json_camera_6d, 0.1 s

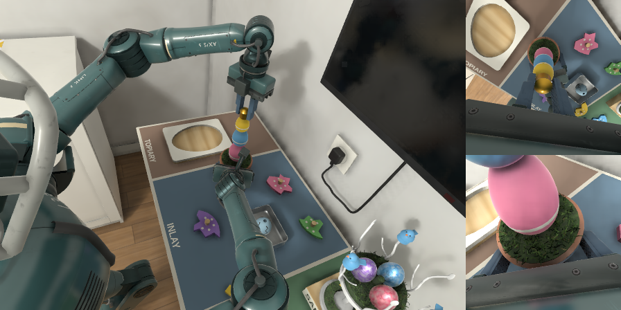R 6 42 864, 6 -20 98, 98 19 -2, 95. L 33 -117 704, -11 67 73, 77 53 -36, 26. Base. Camera 689, 11 -67 -73
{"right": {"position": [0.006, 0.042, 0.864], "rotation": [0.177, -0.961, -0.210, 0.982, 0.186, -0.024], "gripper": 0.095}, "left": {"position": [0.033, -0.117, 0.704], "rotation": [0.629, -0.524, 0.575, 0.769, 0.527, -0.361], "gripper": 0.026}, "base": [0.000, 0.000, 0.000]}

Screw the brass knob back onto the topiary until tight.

{"right": {"position": [0.006, 0.042, 0.864], "rotation": [0.181, -0.962, -0.207, 0.982, 0.189, -0.021], "gripper": 0.085}, "left": {"position": [0.032, -0.115, 0.705], "rotation": [0.871, -0.290, 0.397, 0.478, 0.685, -0.550], "gripper": 0.000}, "base": [0.000, 0.000, 0.000]}
